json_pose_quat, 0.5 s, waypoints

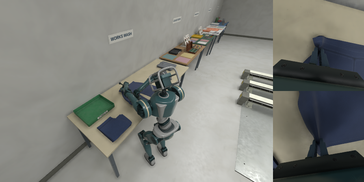R 353 107 43, 0 0 -100, 34 -94 0, 11. L 729 149 30, 48 18 -86, 34 -94 -1, 7. Base. Camera -554 627 1110, 68 -39 -62, -51 -86 -2
{"right": {"position": [0.353, 0.107, 0.043], "rotation": [0.002, 0.985, 0.172, 0.000], "gripper": 0.011}, "left": {"position": [0.729, 0.149, 0.030], "rotation": [0.050, -0.950, -0.165, -0.260], "gripper": 0.007}, "base": [0.000, 0.000, 0.000]}

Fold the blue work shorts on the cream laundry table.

{"right": {"position": [0.362, 0.092, 0.103], "rotation": [0.002, 0.983, 0.184, -0.002], "gripper": 0.006}, "left": {"position": [0.731, 0.143, 0.063], "rotation": [0.050, -0.950, -0.162, -0.262]}}
